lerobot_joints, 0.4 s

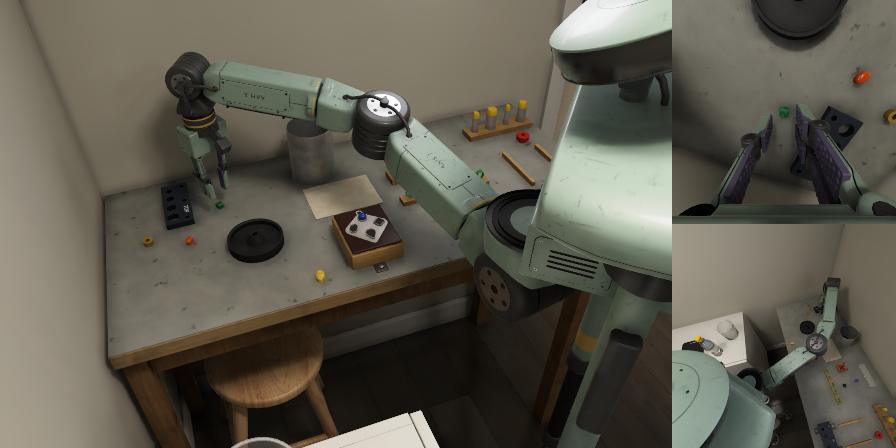R joints 37 104 -88 52 -80 100 -142, 875 -116 882, -1 1 -100, 37 93 0, 28. Torso joints 556. Base. Camera 180 634 1593, 37 -67 -65, -90 -44 -6
{"j1.pos": 36.9, "j2.pos": 103.5, "j3.pos": -87.8, "j4.pos": 51.9, "j5.pos": -80.2, "j6.pos": 100.2, "j7.pos": -141.9, "grip.pos": 23, "t1.pos": 556.2, "forward.pos": 0.0, "left.pos": 0.0, "turn_left.pos": 0.0}

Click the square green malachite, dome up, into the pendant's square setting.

{"j1.pos": 37.8, "j2.pos": 101.7, "j3.pos": -88.5, "j4.pos": 54.2, "j5.pos": -81.2, "j6.pos": 97.8, "j7.pos": -141.0, "grip.pos": 23, "t1.pos": 556.3, "forward.pos": -0.1, "left.pos": -0.1, "turn_left.pos": 0.0}
